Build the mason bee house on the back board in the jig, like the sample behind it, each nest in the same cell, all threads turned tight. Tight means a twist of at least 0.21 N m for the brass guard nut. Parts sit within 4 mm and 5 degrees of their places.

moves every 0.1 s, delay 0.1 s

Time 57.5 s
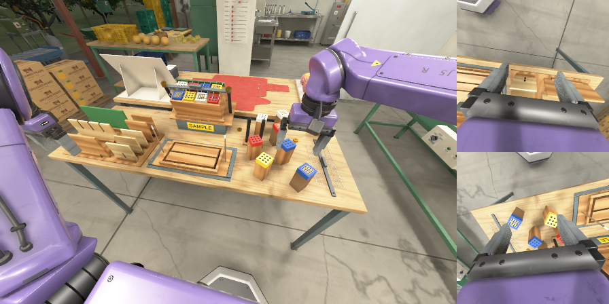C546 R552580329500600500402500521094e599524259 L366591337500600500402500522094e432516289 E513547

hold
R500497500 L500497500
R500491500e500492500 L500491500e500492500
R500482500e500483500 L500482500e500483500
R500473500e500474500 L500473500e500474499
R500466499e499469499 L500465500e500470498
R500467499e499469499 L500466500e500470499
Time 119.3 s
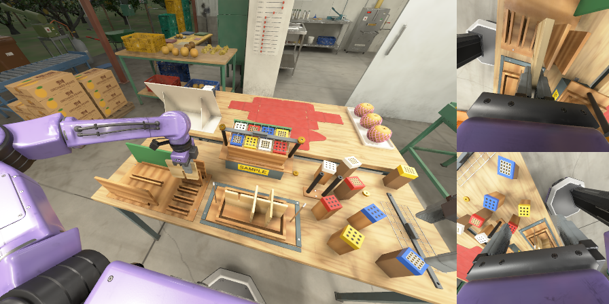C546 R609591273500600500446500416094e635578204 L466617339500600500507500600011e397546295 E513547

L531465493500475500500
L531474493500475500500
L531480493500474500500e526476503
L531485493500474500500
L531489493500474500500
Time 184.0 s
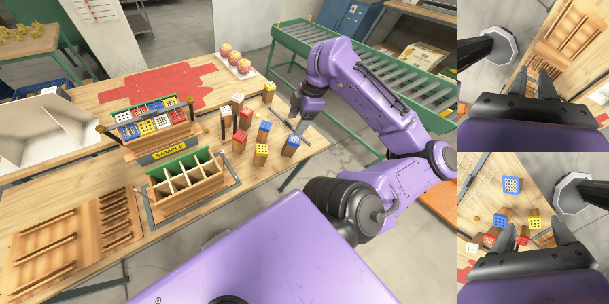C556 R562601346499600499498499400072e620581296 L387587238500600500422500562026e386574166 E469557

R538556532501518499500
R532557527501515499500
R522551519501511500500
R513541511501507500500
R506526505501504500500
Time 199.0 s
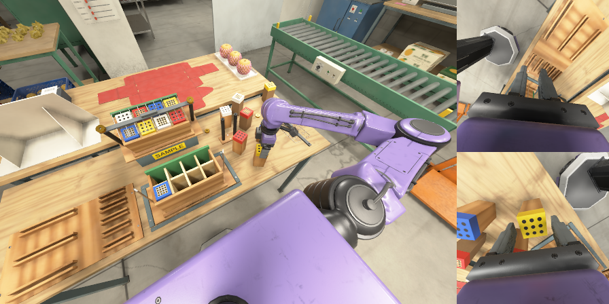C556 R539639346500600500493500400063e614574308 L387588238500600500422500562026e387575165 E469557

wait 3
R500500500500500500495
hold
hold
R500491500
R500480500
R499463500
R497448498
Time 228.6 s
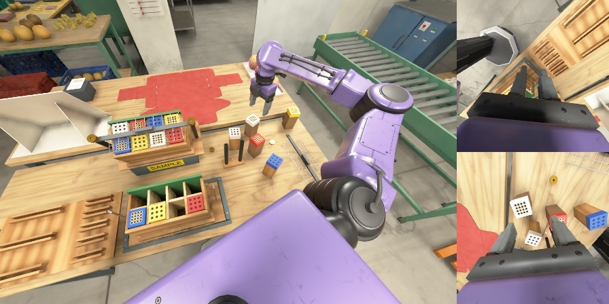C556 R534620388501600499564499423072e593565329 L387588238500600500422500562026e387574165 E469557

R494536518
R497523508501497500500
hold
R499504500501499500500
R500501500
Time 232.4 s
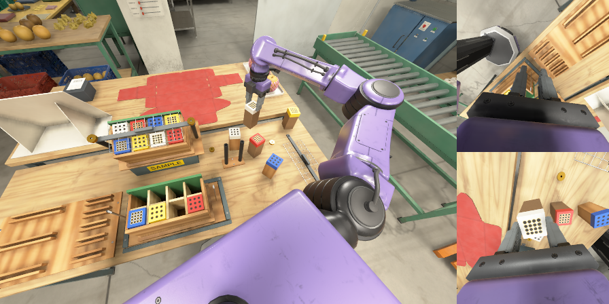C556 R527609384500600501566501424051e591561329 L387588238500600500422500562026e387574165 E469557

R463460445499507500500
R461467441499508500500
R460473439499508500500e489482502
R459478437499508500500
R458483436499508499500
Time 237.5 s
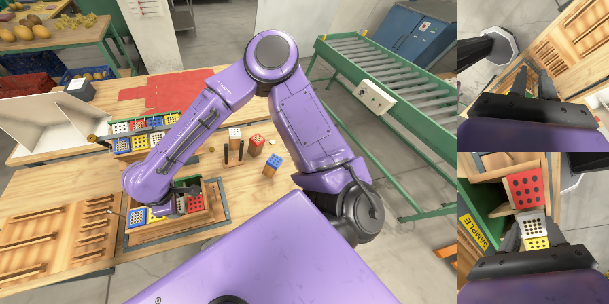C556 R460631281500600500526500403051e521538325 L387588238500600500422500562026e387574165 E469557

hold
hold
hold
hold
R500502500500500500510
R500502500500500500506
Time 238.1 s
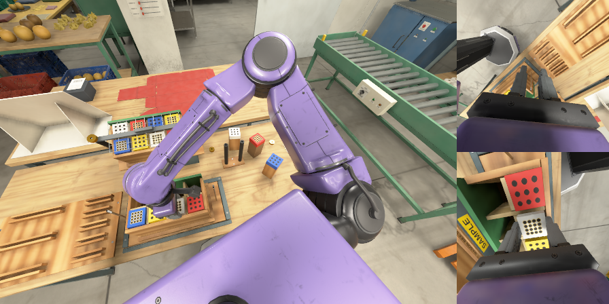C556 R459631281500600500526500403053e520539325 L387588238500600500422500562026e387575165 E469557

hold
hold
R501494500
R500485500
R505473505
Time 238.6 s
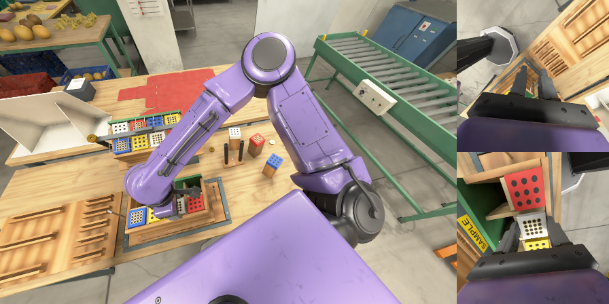C556 R460631281500600500526500403057e521538325 L387588238500600500422500562026e387574165 E469557

R513462513e530483504
R526460524500501500500e547484510
R538467536e561490516
R548479546500502500515e570498518
R554489552e576505516
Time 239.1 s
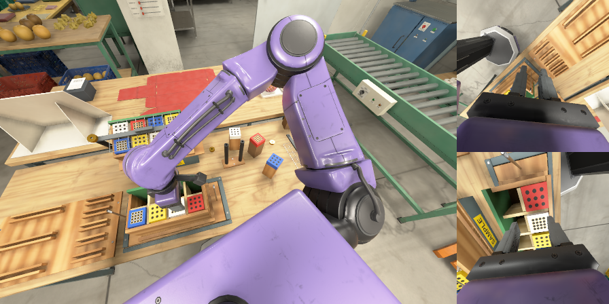C556 R465619287499600500525500403057e533534327 L387588238500600500422500562026e387574165 E469557

R556495554500502499500e578512513
R556498554500502499500e579516507
R556500553500502499500e578521502
R556500553500502499500e577525496
R557500554500502499500e575528490
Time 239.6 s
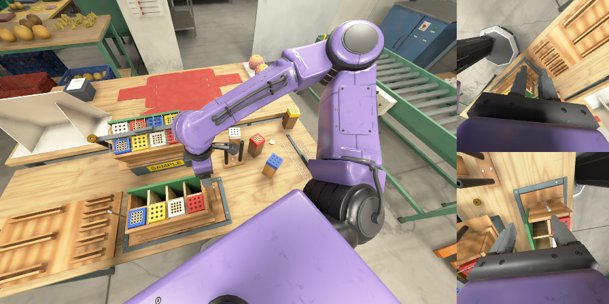C556 R488616309499600500522500403072e569540332 L387588238500600500422500562026e387574165 E469557

R557500554500502499500e571532485
R557501554500502499500e566535481
R556501553500502499500e560536478
R556501554501502499500e553538476
R556500554501502499500
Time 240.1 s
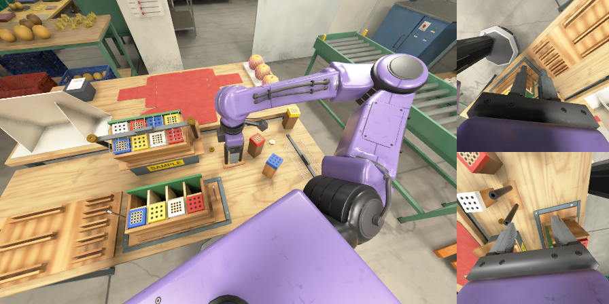C556 R507616328499600500520500402072e590550327 L387588238500600500422500562026e387574165 E469557

R556500555501502499500
R557500554500502499500
R557501554500502499500
R557501554500502499500
R557501555501502499500
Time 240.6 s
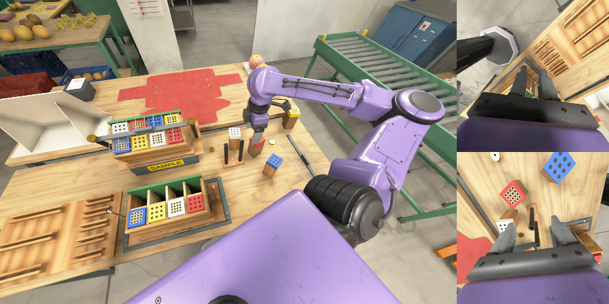C556 R528616349499600500517500402072e606564318 L387588238500600500422500562026e387574165 E469557

R557501555501502499500
R557500555501502499500
R557500555500502499500
R557500555500502499500
R557500555500502499500
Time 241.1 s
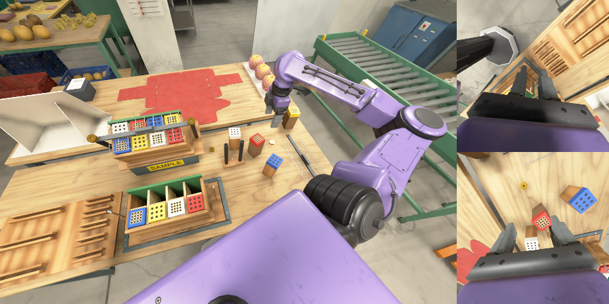C556 R551616372499600500515500401072e610569313 L387588238500600500422500562026e387574165 E469557

R557500554501502499500
R557500555
R557503554501502500500
R557507555
R554515552501502499500
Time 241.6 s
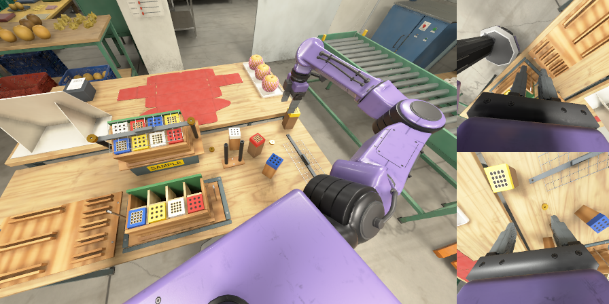C556 R570616391499600499513499401072e607566316 L387588238500600500422500562026e387574165 E469557

R549525548
R539532538502502499500
R526534526
R515528514502502499500
R507518507
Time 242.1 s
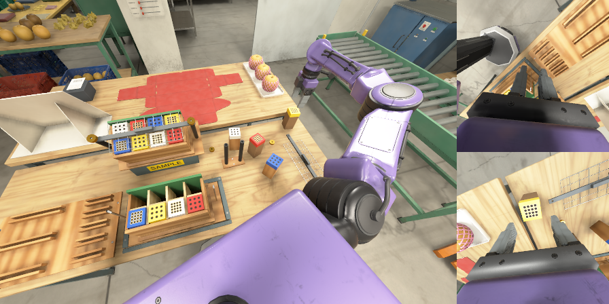C556 R587625408499600499511499401072e597562325 L387588238500600500422500562026e387574165 E469557

hold
hold
hold
hold
hold
hold
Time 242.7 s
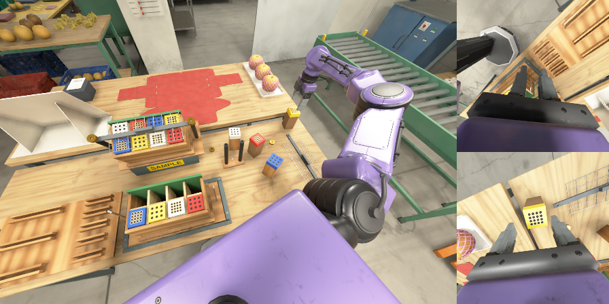C556 R589630410500600500509500400072e596563327 L387588238500600500422500562026e387574165 E469557

R500503498
R499507497
R499512496
R499515496500499500500
R499517496
R500517497e502507500
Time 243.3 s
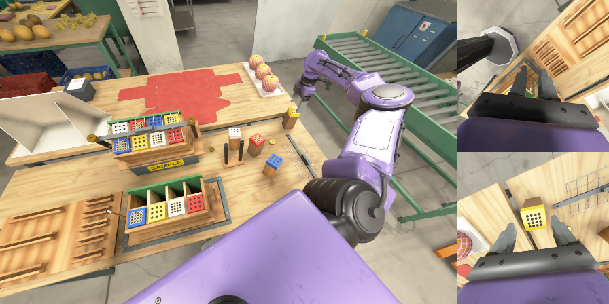C556 R589633409500600500510500400072e597564326 L387588238500600500422500562026e387574165 E469557

R500517498500499500500e501507500
R500516499e500507501
R500512500
hold
hold
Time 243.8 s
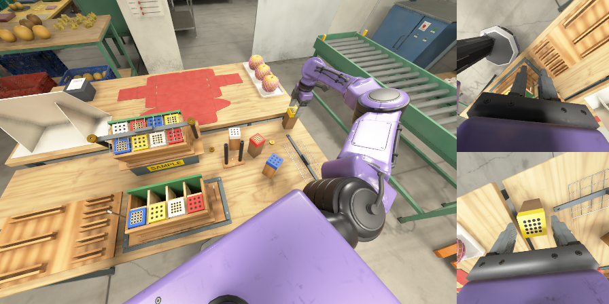C556 R589640408500600500511500401072e597566326 L387588238500600500422500562026e387574165 E469557

hold
hold
R500500500500500500476
hold
hold
hold
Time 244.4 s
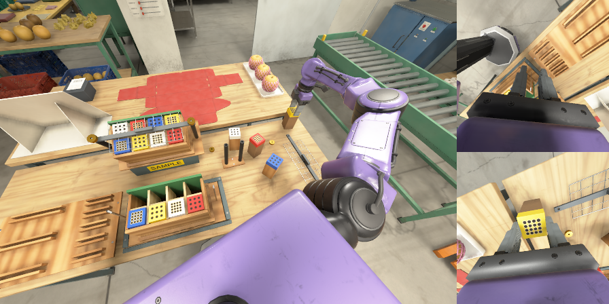C556 R589640408500600500511500401051e597566326 L387588238500600500422500562026e387574165 E469557

hold
R500500499500500500496
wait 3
R500491500
R500481500
R498464499
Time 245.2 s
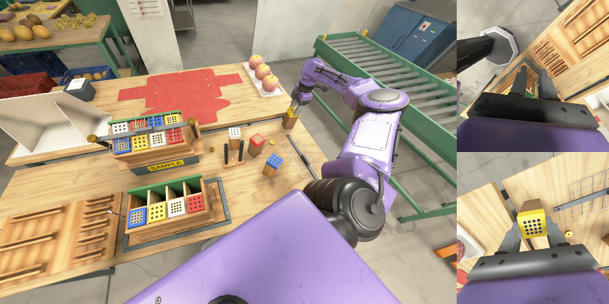C556 R589639408500600500511500401051e597566326 L387588238500600500422500562026e387574165 E469557

R495451495500502500500
R488440488500504500500
R479437481500507500500
R470440472499510500500
R461446465499513500500
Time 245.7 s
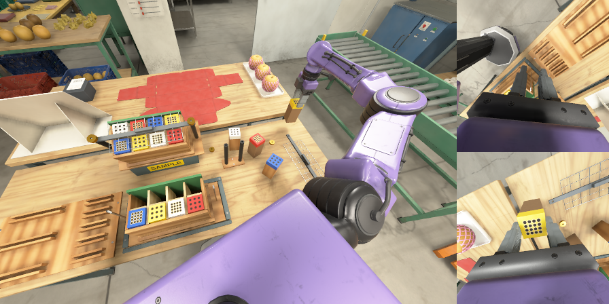C556 R586622406500600501507501400051e601563322 L387588238500600500422500562026e387574165 E469557

R455455459499515500500
R450463455499517500500
R447471451499518500500
R445477450499519500500
R444482448499519500500
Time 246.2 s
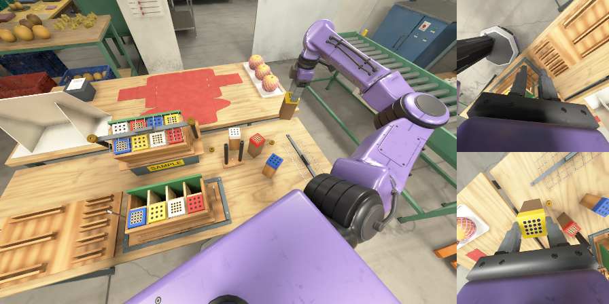C556 R569604391500600501488501401051e607563316 L387588238500600500422500562026e387574165 E469557

R443485448499519501500
R442487448498519501500
R442488448498519501500
R443488447498520500500e493487506
R443488447499520500500e489482508
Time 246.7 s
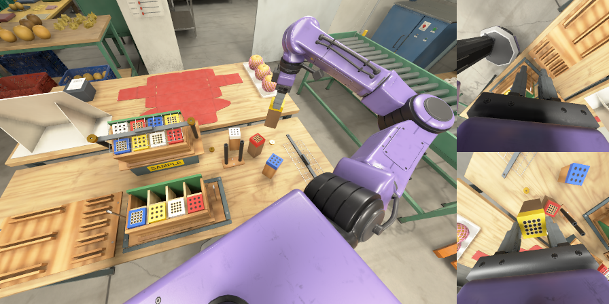C556 R548598371500600501463501407051e608562315 L387588238500600500422500562026e387574165 E469557

R443488447499520500500
R442488447499520501500
R442488447499520501500
R442488447499520501500
R443488448499519500500
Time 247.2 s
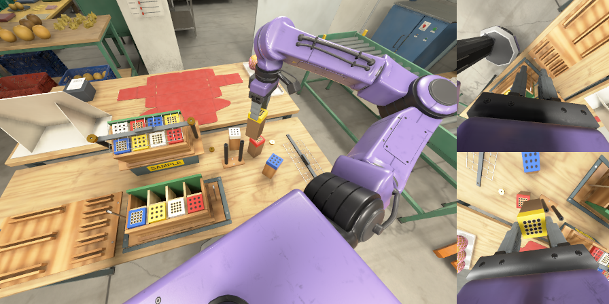C556 R524592349500600501438501422051e600549319 L387588238500600500422500562026e387574165 E469557

R443488448499519500500e462454507
R443488447499519500500e457454505
R442488447499520501500e453454502
R442488447499520501500e449454497
R442488447499520501500e446455493
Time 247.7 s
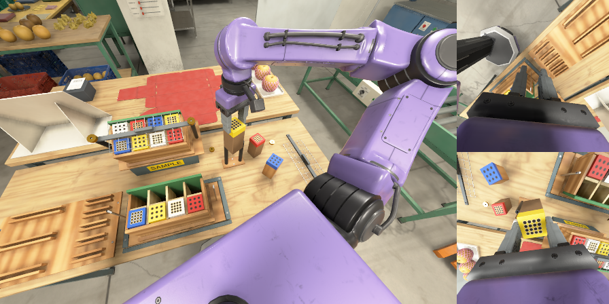C556 R502588329501600501420501440051e584531320 L387588238500600500422500562026e387574165 E469557

R442489447499520501500e443458489
R442491447500520501500e440461485
R442499448500520501500e438467484
R445509450500518501500e438474483
R456524459499513501500e446485490
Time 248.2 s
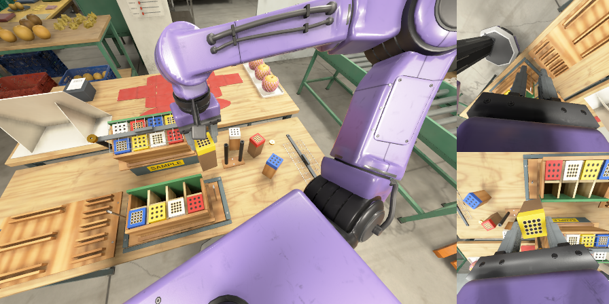C556 R481584309500600501407501463051e561516315 L387588238500600500422500562026e387574165 E469557

R468534470499508501500e458495496
R482535483499505501500e472501502
R492530492499504501500
R498519497
hold
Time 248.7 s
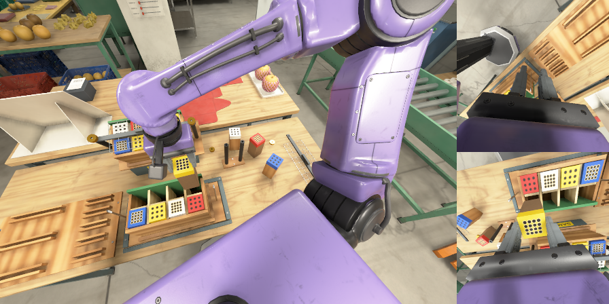C556 R471595300500600501404500473051e550515314 L387588238500600500422500562026e387574165 E469557

hold
hold
hold
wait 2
R500503500
R500507500
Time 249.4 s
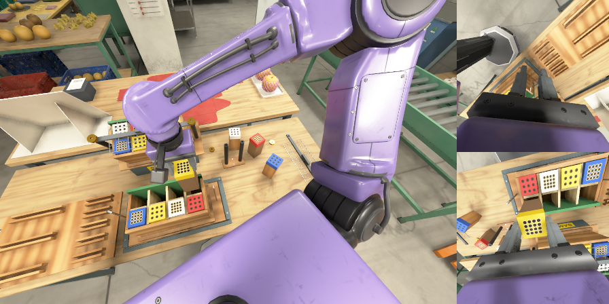C556 R471597300500600500403500474051e549515314 L387588238500600500422500562026e387575165 E469557

R501511500
R501512500
R501511500
R500509500
R500508501
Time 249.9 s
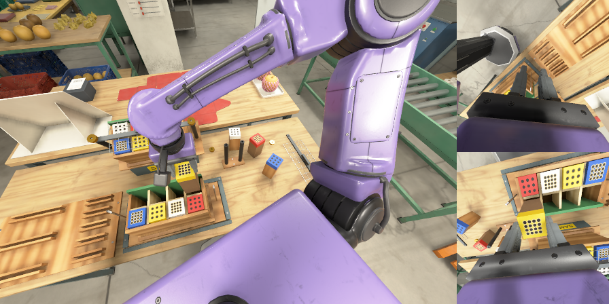C556 R471601300500600500403500474051e548516315 L387588238500600500422500562026e387575165 E469557

R500508501
R500508500
R500508500
R501512500e496505504
R501519500e493507506
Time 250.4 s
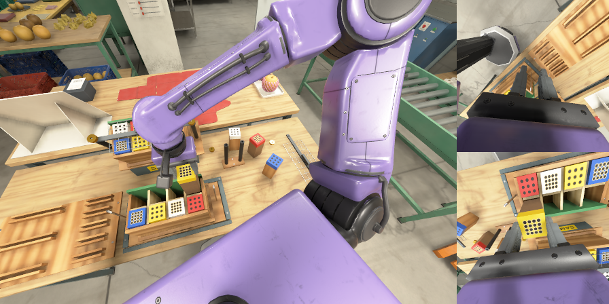C556 R471604300500600500403500474051e547516316 L387588238500600500422500562026e387575165 E469557

R500529500e489509508
R500536500e484510508
R500541500e481511508
R500543500e480512508
R500544500e478513507
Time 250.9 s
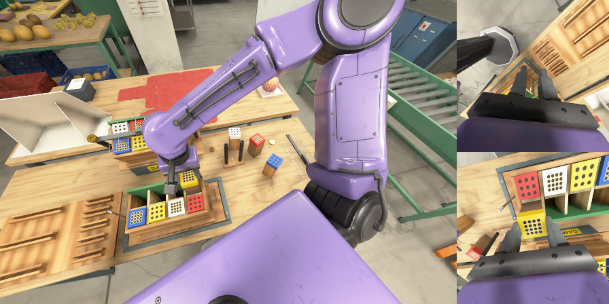C556 R471615300500600500403500474051e542519318 L387588238500600500422500562026e387574165 E469557

R500543500e478514507
R501536499e481512505
R501527499e486510504
hold
R500507500
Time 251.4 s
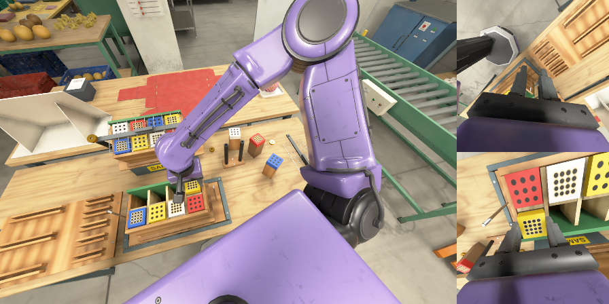C556 R471630300500600500403500474051e534524321 L387588238500600500422500562026e387574165 E469557

R500502500
hold
hold
R500502501500500500510
R500502501500500500506
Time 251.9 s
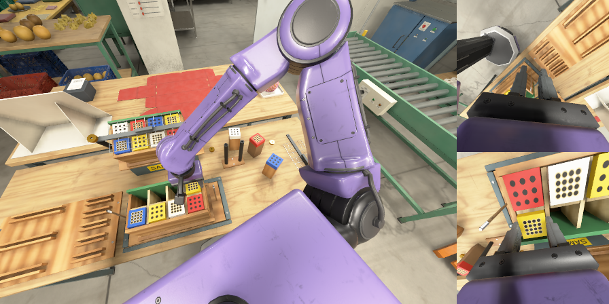C556 R471632300500600500403500474051e533525321 L387588238500600500422500562026e387575165 E469557

hold
R500499500
R500497500
R500489500
R502479501
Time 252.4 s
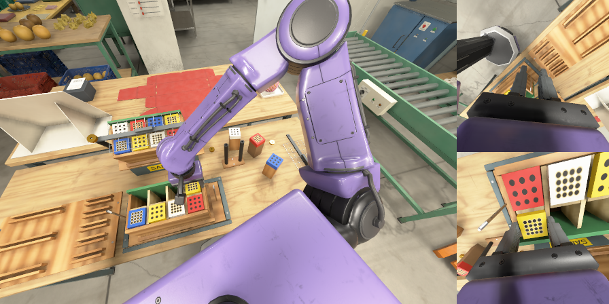C556 R471632300500600500403500474057e533525321 L387588238500600500422500562026e387574165 E469557

R508464506500496500500e529490499
R516453512500491500500e544491502
R527452520500484500500e558497507
R537459526500478500500
R544469530499474499500
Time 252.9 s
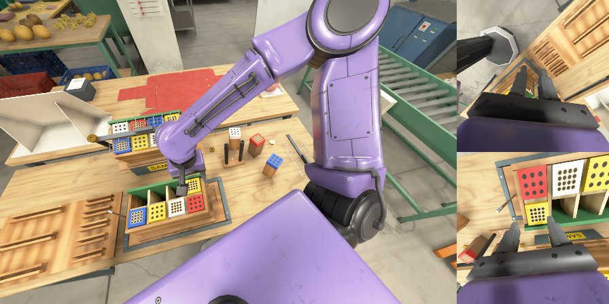C556 R474619303499600501406500467057e545522321 L387588238500600500422500562026e387574165 E469557

R547476532500473499500
R548480531500473499500e567522505
R549482530500473499500e566527502
R549482528500472499500e565531499
R550483527500472499500
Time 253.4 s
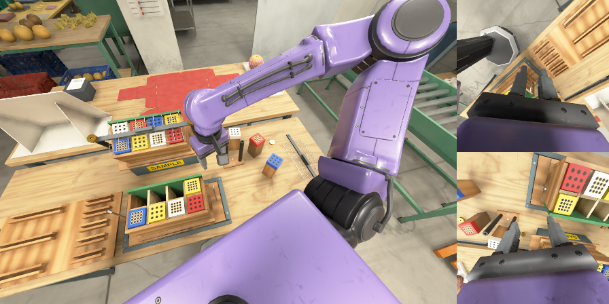C556 R491609314499600500422499437057e571528324 L387588238500600500422500562026e387574165 E469557

R551483526500472499500
R552483525500472499500
R552483523500472499500
R553482521500472499500e549551485
R553482520500472499500e543556485
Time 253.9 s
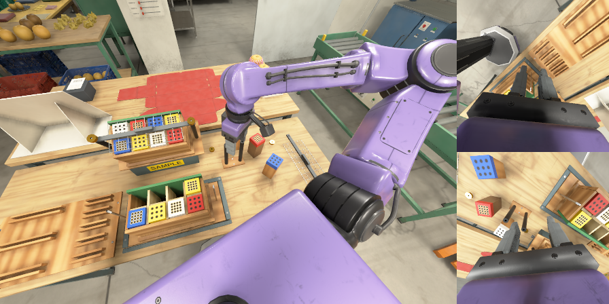C556 R512601326499600500454499411057e599545319 L387588238500600500422500562026e387574165 E469557

R554482519500473499500e537558484
R555483519501473499500e531557482
R555483517501473499500
R555483516501472499500
R554483514500473499500
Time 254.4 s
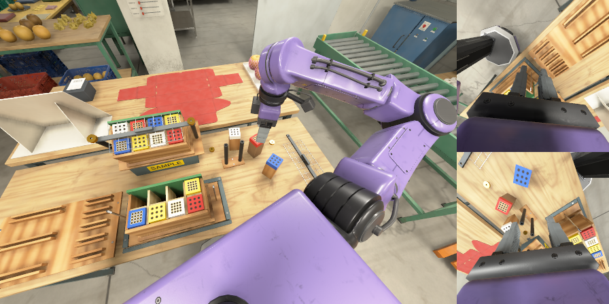C556 R533594333499600500488500401057e611568312 L387588238500600500422500562026e387575165 E469557

R547485512500476499500
R540488509500481499500
R531491507501485499500
R520494504501490499500
R511496502
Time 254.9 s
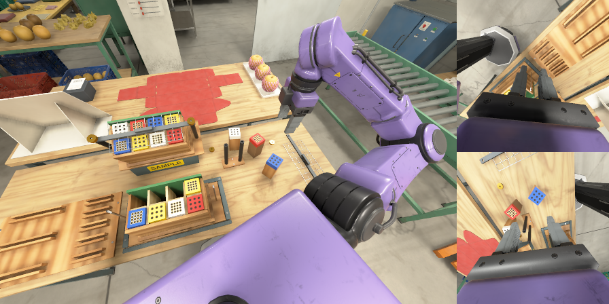C556 R550589337499600500516500401057e616576305 L387588238500600500422500562026e387574165 E469557

hold
hold
hold
hold
B496500506
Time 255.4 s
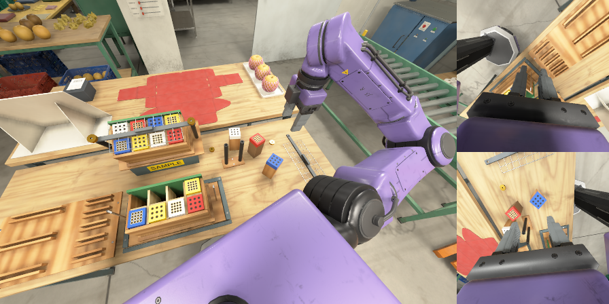C556 R551588337500600500520501402057e616575304 L387588238500600500422500562026e387574165 E469557

B487500520
R500500499 B475499540
L501499495 B464498557
R500498495 B457497566
B456497565
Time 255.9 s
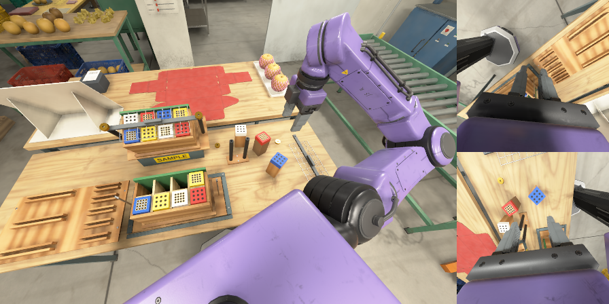C556 R551588337500600500519500402057e616575304 L387588238500600500422500562026e390574159 E469557

B461498558
B471499543
B484499524
R500501504 L499501505
R500501503
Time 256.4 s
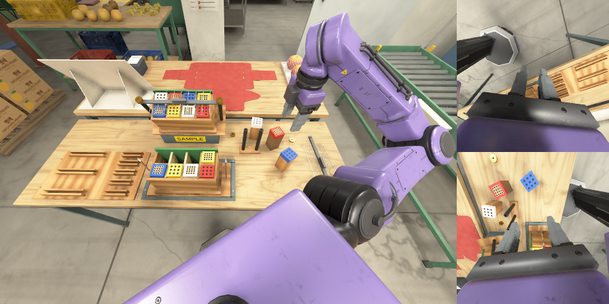C556 R551588338500600501520501402057e616575306 L387588238500600501422499562026e386575166 E469557

hold
hold
hold
hold
hold
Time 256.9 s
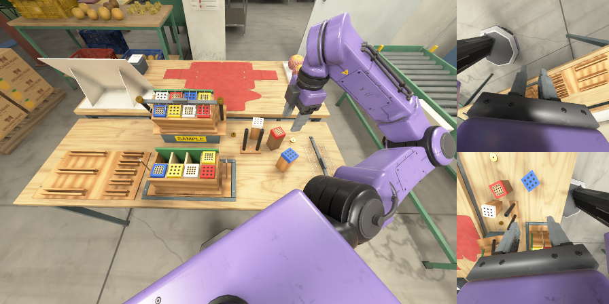C556 R551588337500600501520501402057e616575304 L387588238500600500422500562026e387575165 E469557

hold
R503507501500507500515
R507513501500514500500
R511520501500521500500e508510484
R513523502500524500500e509508480
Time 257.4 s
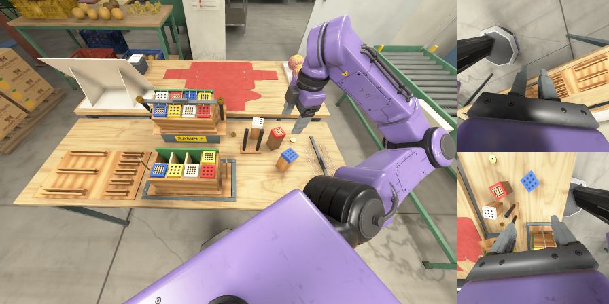C556 R553590337500600500512500401072e617577302 L387588238500600500422500562026e387575165 E469557

R514525503500526500500e509506478
R514525503500526500500
R514525502500526500500
R514525502500526500500
R514525502500527500500
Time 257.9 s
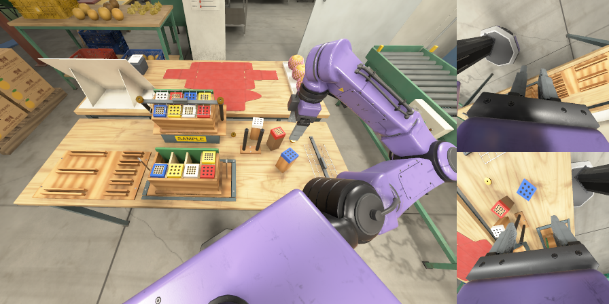C556 R557599338500600500481500402072e620580295 L387588238500600500422500562026e387575165 E469557

R514526502500527500500
R514527502500527500500
R514528502500526500500
R514529503500526500500
R513532503500526500500
